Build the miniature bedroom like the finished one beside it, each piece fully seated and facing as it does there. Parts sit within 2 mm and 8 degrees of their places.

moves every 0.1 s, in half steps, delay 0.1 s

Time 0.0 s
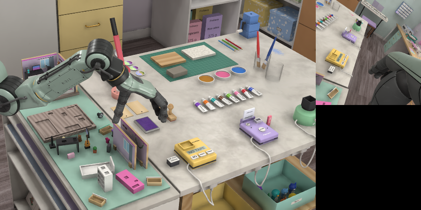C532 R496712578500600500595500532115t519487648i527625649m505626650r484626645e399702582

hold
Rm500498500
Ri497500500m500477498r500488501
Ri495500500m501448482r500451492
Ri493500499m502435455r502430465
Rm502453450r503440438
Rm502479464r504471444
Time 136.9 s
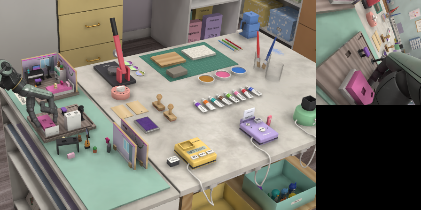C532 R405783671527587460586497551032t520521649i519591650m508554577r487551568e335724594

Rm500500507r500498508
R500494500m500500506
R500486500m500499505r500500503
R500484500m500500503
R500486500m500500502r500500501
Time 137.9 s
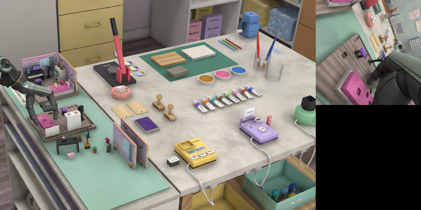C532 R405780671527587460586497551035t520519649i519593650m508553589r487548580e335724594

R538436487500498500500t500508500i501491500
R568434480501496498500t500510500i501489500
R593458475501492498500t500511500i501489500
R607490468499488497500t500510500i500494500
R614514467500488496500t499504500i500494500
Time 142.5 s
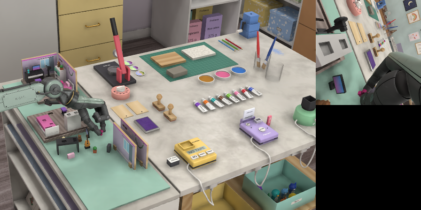C532 R457779655544586473565491575000t519545649i522568651m508553583r487549574e344724602

R437470509504456496500
R443474507504458497500
R447476507504458497500
R449476508504458497500
R450474506505456498500
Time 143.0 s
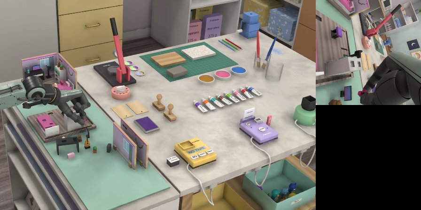C532 R439770659555584498526486596000t519545649i522568651m508553583r487549574e327724593

R445476506505452498500
R439476510506450496500
R431482513507446499500
R420492514509442500500
R422510513509444500500
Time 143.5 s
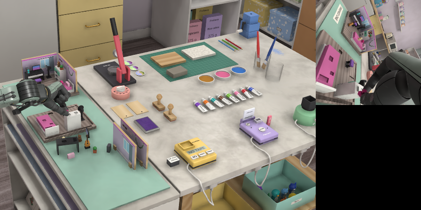C532 R423764663552582526482481597000t519545649i522568651m508553583r487549574e322723593

R439540510506454501500
R461556507504468502500
R480554504501484503500
R493540501
R497520501
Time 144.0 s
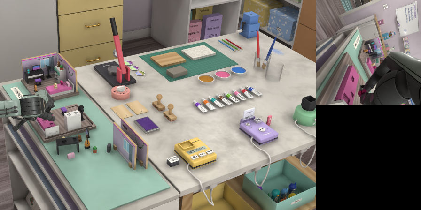C532 R410776666541580543454477586000t519545649i522568651m508553583r487549574e323723594

R500504500500500500500
hold
hold
R500506500
R499510502502502501500
R499508502
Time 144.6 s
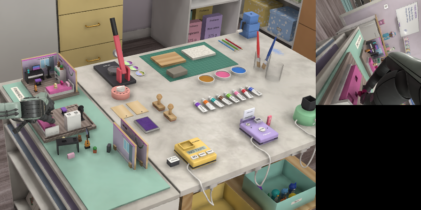C532 R410777666541580543454477586000t519545649i522568651m508553583r487549574e323723594

R500506500t501504499m500500499r500500499
R501502498497500501500
R499500497495500502500
R500502500487500503500
R502502505480500504500
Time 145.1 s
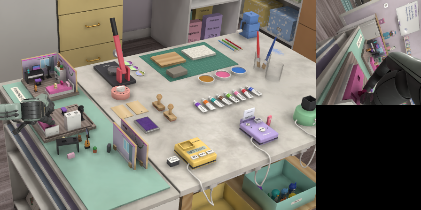C532 R410778666541581542455478586000t520545649i522568651m508553582r487549573e323723594

R503504508482500505500
R502506505489500504500
R501504503495500502500
hold
hold
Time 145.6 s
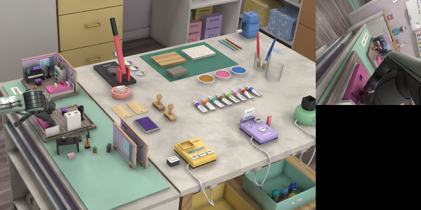C532 R411779666538587531456488589000t519546649i522568651m508553582r487549573e326724594

R500500500
hold
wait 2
Rt502503499i500496499
Rt501501500i500499500
Rt500499500i500501500
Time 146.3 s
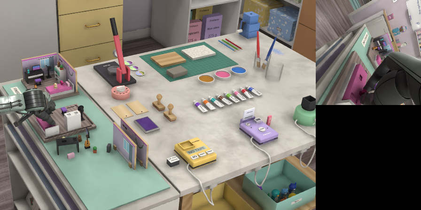C532 R410779666538587531456488589000t519545649i522568651m508553582r487549573e326724594

hold
Rt500499500i500501500
Rt500498500
Rt500497500i500502500
Rt500492500i499506499m500500502r500500501
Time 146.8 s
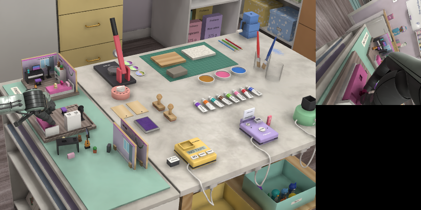C532 R410779667538587531456487589000t519545649i522570651m508553582r487549573e326724594

Rt500491500m500499504r500499504
Rt501491500i499503500m500499504r500499505
R502500501m500499504r500499505
R503484499499500502500m500500503r500500503
R508464497496500507500t502497500
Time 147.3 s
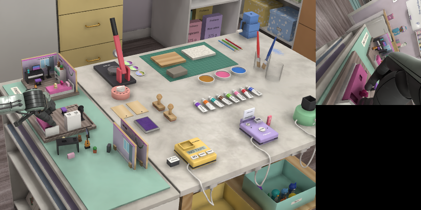C532 R411779667538587531456487589008t519536648i521575650m508552587r487548578e326724594

R531450487489500517500t500502500m500501502
R555444474481500529500t500503500
R571460466476500535500t499504500
R576484464474502539500
R573496465476502539500
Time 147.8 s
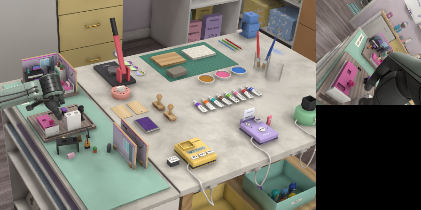C532 R420768661521596520458490590008t520537649i521575651m508553590r487548579e344724600

R565502468479500534500
R559506471480500530500
R556508472481500529500
R555508474484500523500
R554508473487500518500
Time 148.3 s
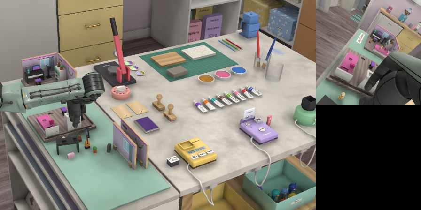C532 R436769651488599501460495592007t519538648i521575651m508553590r487548579e376716606

R549508473489500517500
R540512478492500512500
R531518482496500504500
R517514488
R506504496
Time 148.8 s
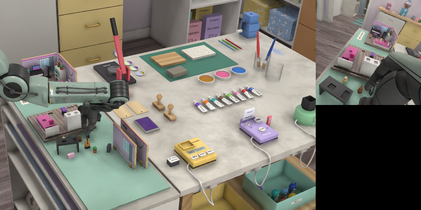C532 R449773644474596492461497592007t519538648i521575651m508553590r487548579e397704608

hold
hold
R499522502
R499544502
R499554502
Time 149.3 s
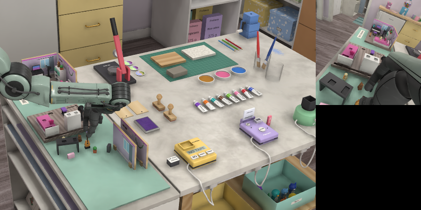C532 R449775644475597492461497592007t519538648i521575651m508553590r487548579e397704608

R502552501
R500542500
R500528500
R500514500
hold
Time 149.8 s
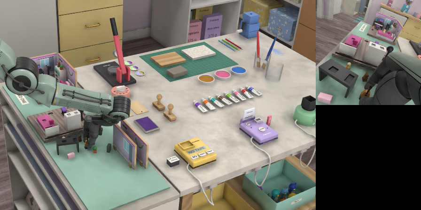C532 R449788644475596492461497592007t519538648i521575651m508553590r487548579e403699609

hold
Rt500501500i500497500
Rt500504500i501494500
Ri501493500
Rt500504500i501493500
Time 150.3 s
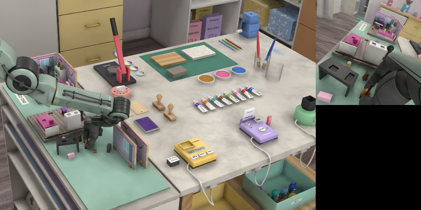C532 R449788644475597492461497592003t519540649i521571651m508553590r487548579e403699609

Rt500504500i501493500
Rt500504500i501494499
Rt500502500i500497499
Rt501503499i501494498m500500499
Rt501505498i501493498m500499496r500500497
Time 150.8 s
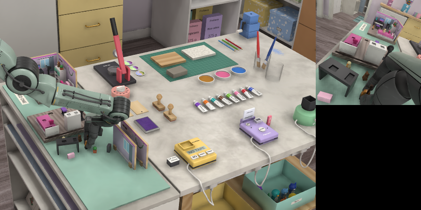C532 R449788644475597492461497592000t519543649i522565651m508553590r487548579e403699609

R500496500t501506498r500500496
R500490500m500500496
R500490500m500500496r500500497
R500490500m500500496r500500497
hold
